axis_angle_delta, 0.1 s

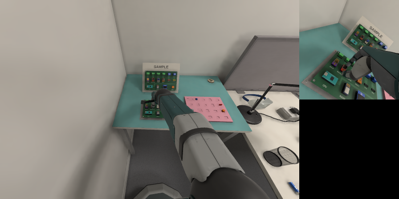R 18 666 63, -14 2 -99, 15 99 0, 10, tips 15 29 125, 15 64 126, 6 44 74. Base. Head 83 49. Camera -51 250 605, 7 65 -76, 99 -11 0

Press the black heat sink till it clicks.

position: 0.0 0.0 -0.5; rotation: 0.08 0.73 0.68 0.1; gripper: 1.0; thumb: 0.0 0.0 0.0; index: 0.0 0.0 0.0; middle: 0.0 0.0 0.0
base: 0.0 0.0 0.0
head: 0.1 0.0
